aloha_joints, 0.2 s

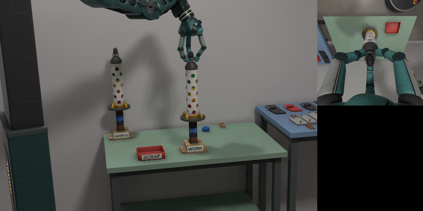R joints -39 68 31 -40 -93 -100, 590 326 394, 0 0 -100, -71 71 0, 27, tips 0 -21 152, 20 11 152, -19 11 152. Torso joints 802. Base. Camera -251 -1392 721, 36 90 -26, 92 -38 -4
[-0.685, 1.182, 0.541, -0.693, -1.622, -1.746, 0.18, 0.000, -0.021, 0.152, 0.020, 0.011, 0.152, -0.019, 0.011, 0.152, 0.802, 0.000, 0.000, 0.000]

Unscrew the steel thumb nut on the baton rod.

[-0.687, 1.211, 0.479, -0.697, -1.622, -1.693, 0.05, 0.000, -0.006, 0.145, 0.000, 0.000, 0.141, 0.000, 0.000, 0.141, 0.802, 0.000, 0.000, 0.000]
